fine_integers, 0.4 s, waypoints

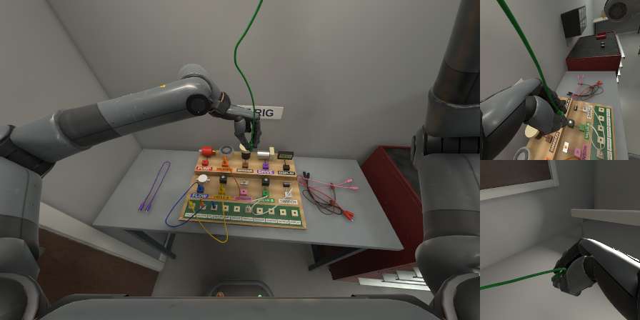R 519 -53 740, 70 54 -47, 2 64 77, 3, tips 14 35 123, 24 56 124, 6 54 124, -14 43 56. L 486 -32 310, -27 -20 -94, -58 81 -1, 4, tips 16 -36 123, 24 -56 125, 6 -56 124, -13 -40 61. Base. Head 0 49. Camera 129 1 643, 66 0 -75, 0 -100 0
51908,-5286,74004,4364,21853,10132,330,1449,3523,12321,2429,5574,12407,560,5431,12437,-1357,4285,5599,48588,-3207,30954,8580,-26808,1580,370,1572,-3583,12334,2428,-5596,12506,560,-5610,12424,-1325,-4050,6096,0,0,0,0,8485

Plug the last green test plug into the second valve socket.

49937,-11809,66489,3961,23520,9598,0,1996,5624,11524,2329,4179,11808,560,4787,12156,-1346,4289,5591,48843,-4059,29469,8549,-26919,1658,0,1974,-5494,11637,2328,-4403,12009,560,-4710,12024,-1328,-4153,5782,2,0,0,-4,8483
